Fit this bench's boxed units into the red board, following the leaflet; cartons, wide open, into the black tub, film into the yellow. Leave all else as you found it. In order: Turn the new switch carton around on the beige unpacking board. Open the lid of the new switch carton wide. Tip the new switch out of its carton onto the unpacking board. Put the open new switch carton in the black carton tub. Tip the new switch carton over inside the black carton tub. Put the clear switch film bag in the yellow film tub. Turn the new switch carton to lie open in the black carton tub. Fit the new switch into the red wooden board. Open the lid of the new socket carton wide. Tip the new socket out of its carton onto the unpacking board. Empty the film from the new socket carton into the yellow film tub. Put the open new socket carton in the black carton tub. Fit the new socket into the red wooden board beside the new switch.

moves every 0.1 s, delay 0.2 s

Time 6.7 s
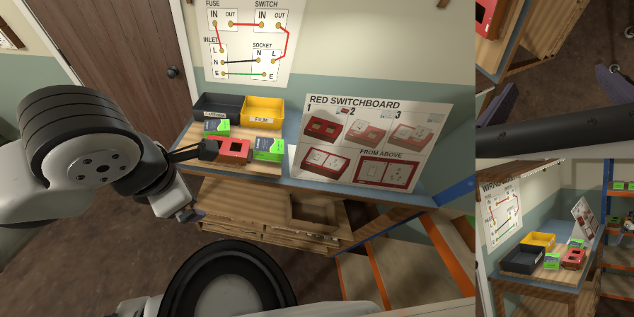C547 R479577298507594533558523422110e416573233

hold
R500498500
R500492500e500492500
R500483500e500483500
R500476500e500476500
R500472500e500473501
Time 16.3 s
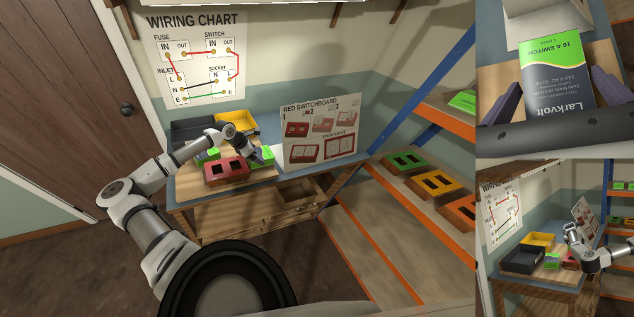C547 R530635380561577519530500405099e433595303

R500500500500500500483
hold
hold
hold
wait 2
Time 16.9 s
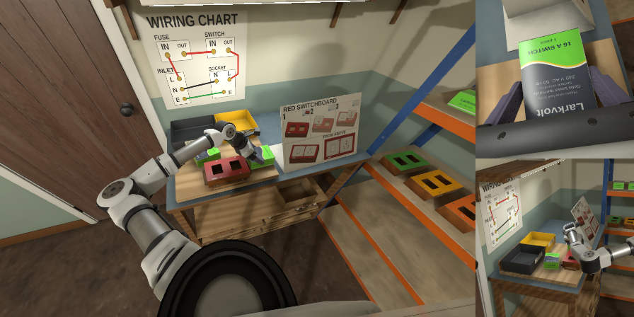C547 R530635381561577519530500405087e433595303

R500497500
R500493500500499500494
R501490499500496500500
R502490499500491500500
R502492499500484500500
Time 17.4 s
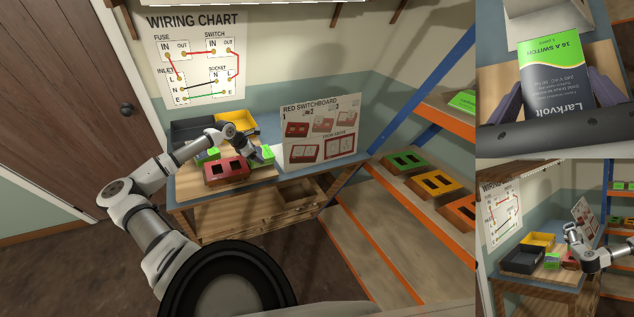C547 R530634380561577519530500405086e433594303

R503494498500478500500e493487494
R503495497501475500500e495488496
R503495497501474500500e499491500
R502496497500473499500e503494504
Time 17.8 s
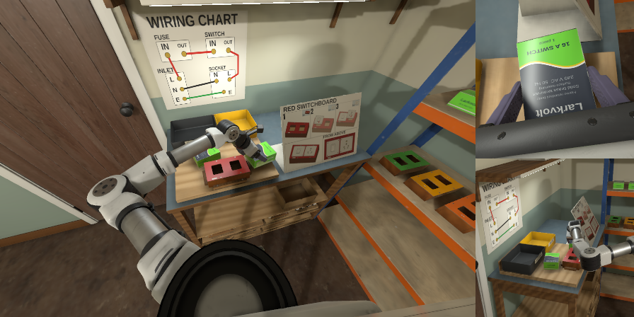C547 R531631380556577532550500413086e431589302

R502497497499473499500
R502499497500473499500
R502499497500473500500
R502500496500473500500
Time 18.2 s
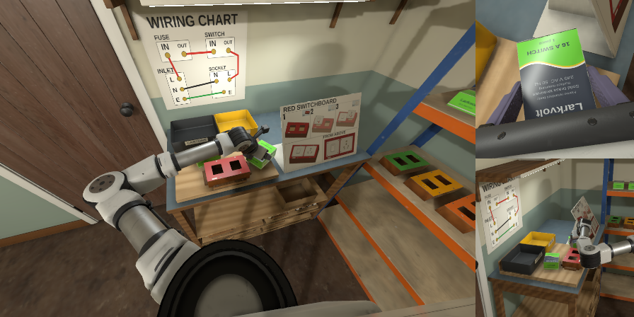C547 R532630379540577550578500438086e431587303

R501500496500473500500
R501502495500473500500
R501504495500473499500
R501505495500473500500
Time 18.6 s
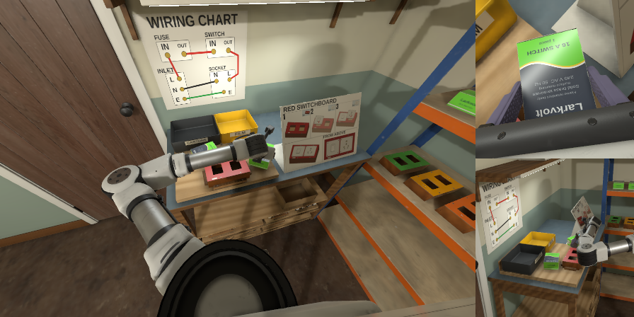C547 R533629378518577562596500471086e437589310

R501505495500474500500
R502505494500477500500e527500522
R501507495500481500500e524490519
R500507497500487500500e516487513
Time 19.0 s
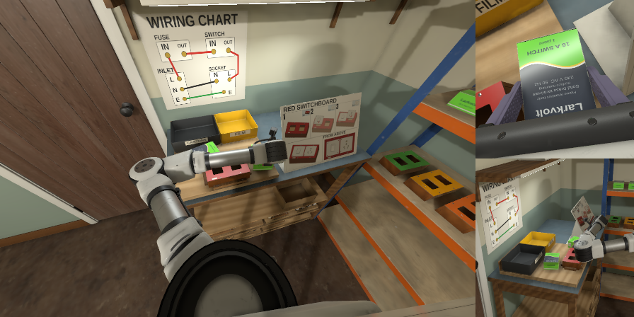C547 R533631375495577564600500509086e448592320

R500508498500493500500e507488507
R500507499e503490503
R500506500e502489502
R500504500e500491501
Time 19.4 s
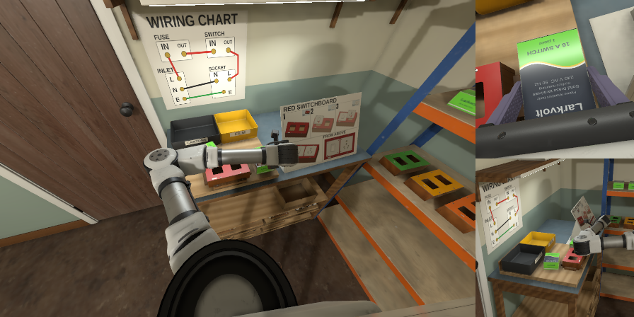C547 R533634374482576562596500528086e454588326

hold
hold
hold
R500503500500500499513
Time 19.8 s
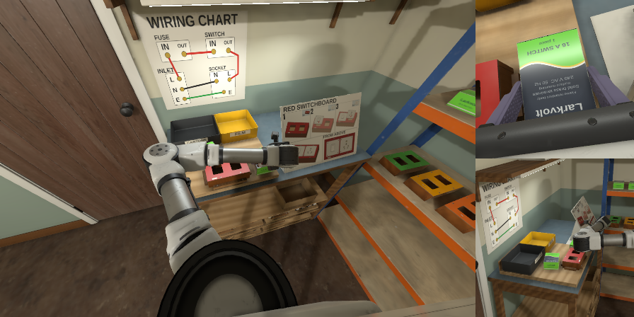C547 R533635374481576562596500529086e455584326

hold
hold
hold
hold
hold
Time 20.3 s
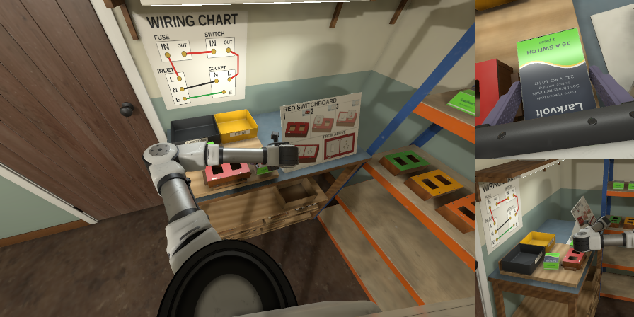C547 R533636374481577561596500529099e455584326

R500495500
R500487500
R500481500
R500478500
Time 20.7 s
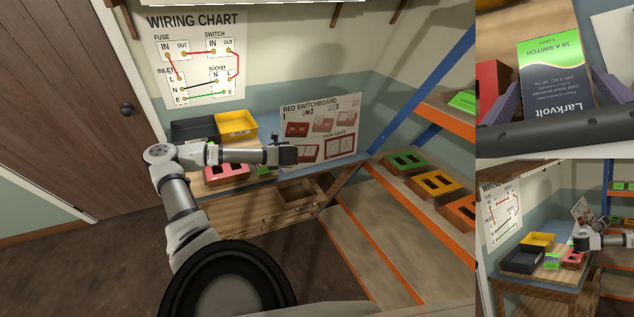C547 R533635374482577562596500529099e455584326

R500483500
R500491500
hold
hold
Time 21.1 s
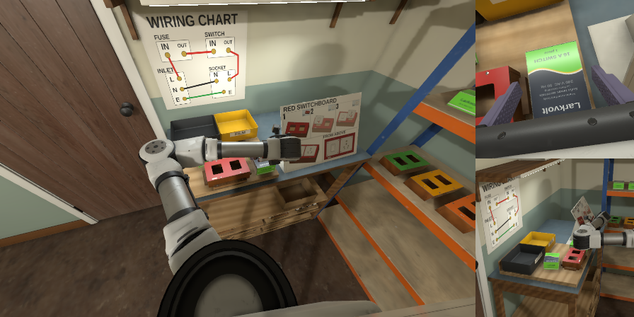C547 R533627374482577562596500529099e454581326

R501490497499498500476
R501482494498495500500
R500484495494487498500e514459507
R498492498491480497500e520449508
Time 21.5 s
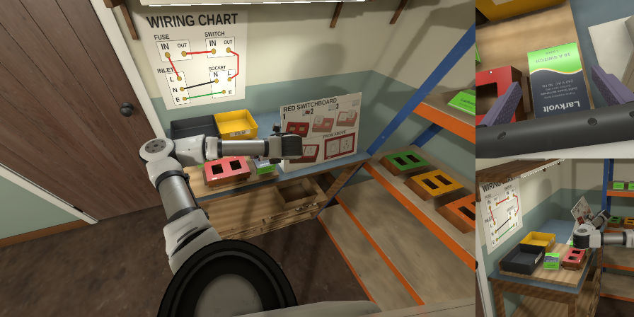C547 R533624373481577561595500531099e455580326

R497497501489474495500e523454507
R497502501488471493500e522466505
R496502503489469492500e516474503
R497502503489468490500e511494504
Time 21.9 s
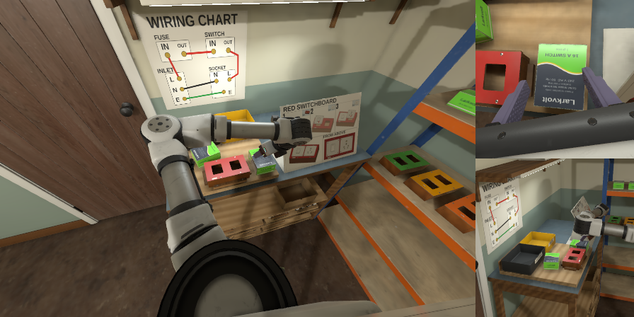C547 R532622372468586539579501562075e464560330

R499503503490468489500e506501503
R499504504491468488500e503499501
R500504504493468487500
R500503505494468486500
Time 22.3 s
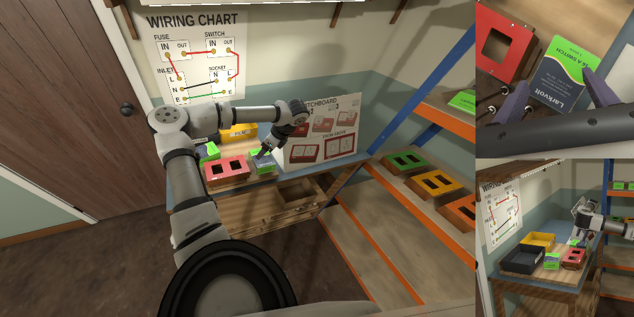C547 R531623374468594515548503588075e467558331

R501503506496468486500
R501503507497468486500
R501502507499468486500
R501502507501471487500
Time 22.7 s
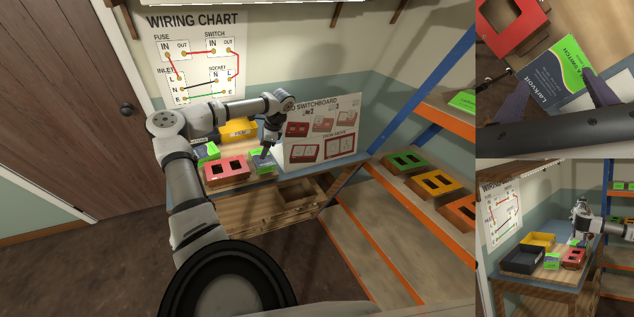C547 R532624376487599495499505600075e463563330

R500501505501481491500
R501500502
hold
hold
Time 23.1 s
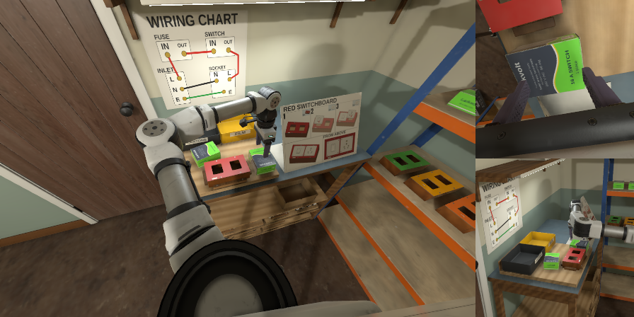C547 R532624378502600494471506596075e459566328

R499508501
R498515502500500500500
R498518502
R499514502
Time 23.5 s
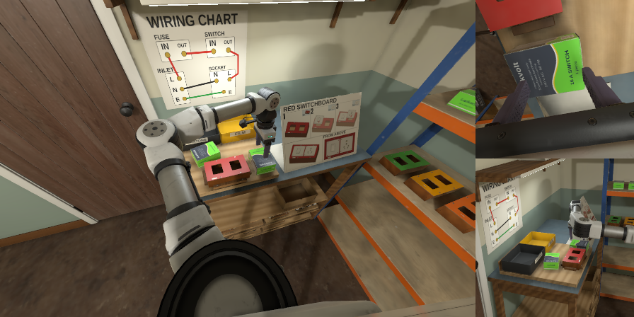C547 R532626378502600494472506596075e459566328

R499510501
R500508500
R500508500
R500510500
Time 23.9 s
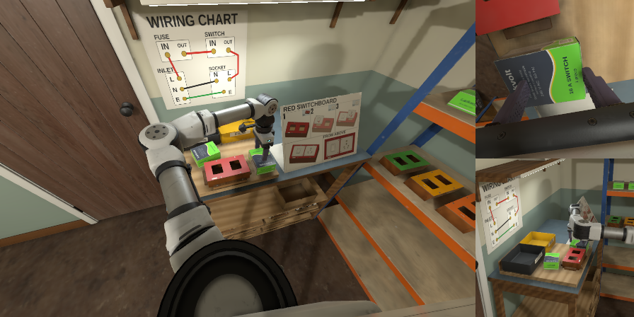C547 R531631379502600495471506596075e458569328

R500511500
hold
hold
R500505499
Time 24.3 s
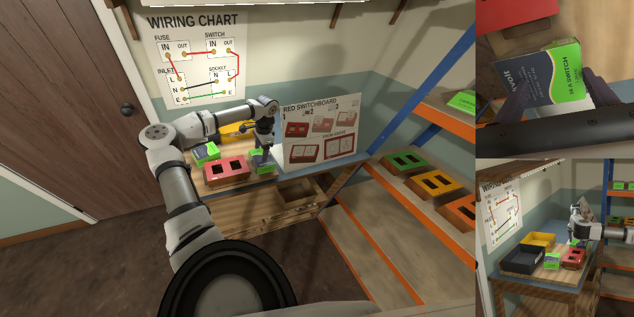C547 R531632380501600497471503596075e458569329

R500500499
R500498499
R500498500
R500500500
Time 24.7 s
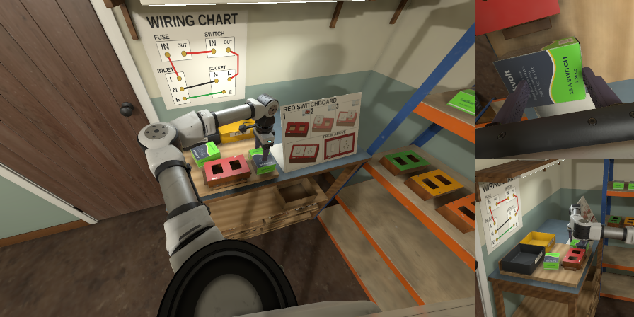C547 R531631379501600496471504596075e458569328

R500502500
R500505500
R500507500
R500509500
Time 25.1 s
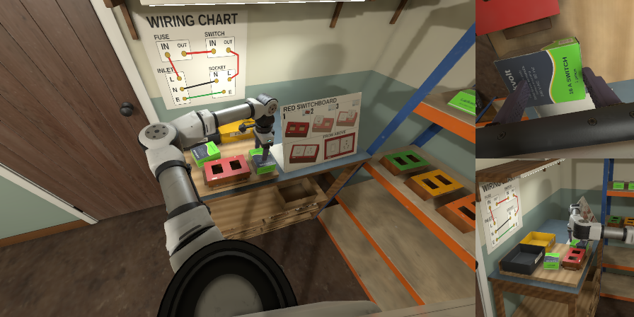C547 R531631379502600495471505596075e458569328

R500510500
R500511500
hold
hold
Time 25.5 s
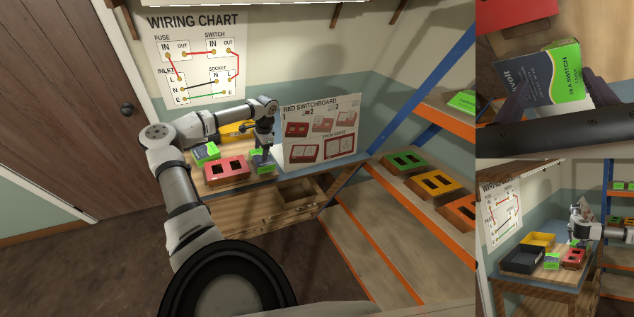C547 R531632380501600496471504596075e458569329

hold
R500509499498500499524
hold
hold
R500509499497500500500
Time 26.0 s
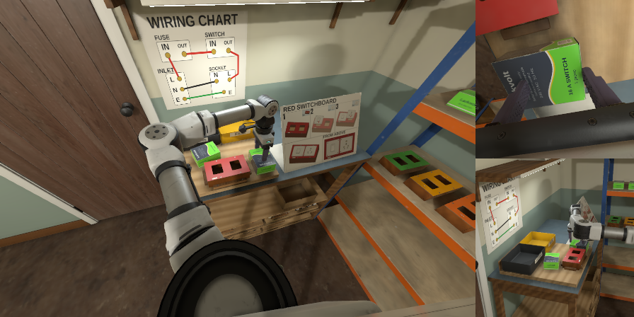C547 R531632380501600497471503596075e458569329

hold
hold
hold
R499505502499500500500
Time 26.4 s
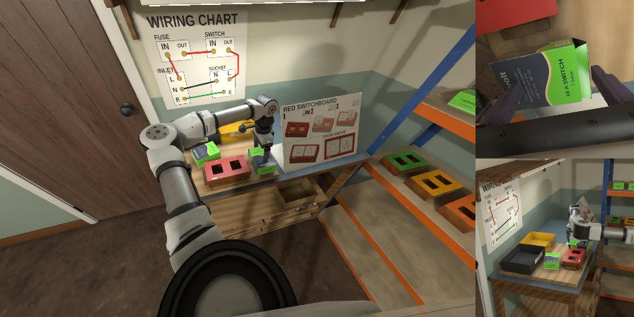C547 R531632380502600494471506596099e459570329

R498504505497500499500
R497503507497500499500
R497502508498500499500
R497502507498500499500
